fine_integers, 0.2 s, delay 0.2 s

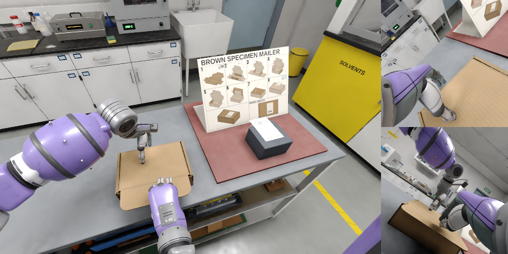R 358 0 106, 67 0 -74, 74 -1 67, 0, tips 14 42 124, 21 52 125, 4 51 125, -13 51 122. L 527 22 77, -23 6 -97, -94 26 24, 74, tips 14 -1 124, 21 -90 126, 4 -91 125, -12 -91 121. Base. Head -17 46. Camera 144 -24 560, 67 -21 -72, -30 -96 0
35789,-5,10624,17982,17863,6932,0,1434,4233,12402,2111,5210,12538,417,5057,12531,-1263,5087,12157,52746,2197,7695,18046,-23716,-2803,7407,1433,-147,12427,2122,-9035,12555,445,-9073,12503,-1249,-9096,12140,0,0,0,-3008,8002

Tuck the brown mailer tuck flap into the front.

34614,831,6593,18267,17473,6764,0,1524,4594,12289,2052,4884,12414,431,4931,12449,-1227,5113,12153,51730,2342,7559,17685,-24092,-2890,6996,1740,-542,12491,2117,-9018,12546,448,-9090,12505,-1246,-9112,12140,-2,3,-1,-2997,8001
